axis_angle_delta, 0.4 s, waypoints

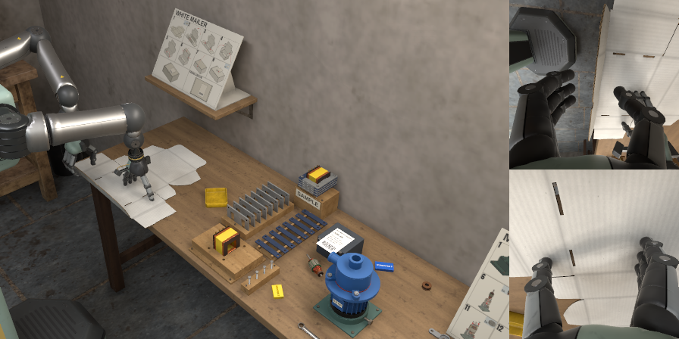R 536 -101 817, 0 1 -100, 1 100 1, 126, tips 0 -76 145, 23 74 146, 0 74 147, -23 74 146. L 389 48 919, 7 1 -100, 100 0 7, 59, tips 0 40 145, 23 -37 146, 0 -37 146, -23 -37 146. Base. Camera -365 -1658 2160, 57 58 -58, 72 -69 2

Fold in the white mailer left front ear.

right position: -0.2 0.0 -0.8; rotation: -0.79 0.35 0.49 0.9; gripper: 11.7; thumb: 0.0 0.6 0.2; index: 0.0 -0.3 0.2; middle: 0.0 -0.3 0.1; ring: 0.0 -0.3 0.2
left position: -6.9 7.1 -1.6; rotation: -0.02 1.00 0.01 7.3; gripper: 6.0; thumb: 0.0 0.0 0.0; index: 0.0 0.0 0.0; middle: 0.0 -0.1 0.0; ring: 0.0 -0.1 0.0
base: 0.0 0.0 0.0
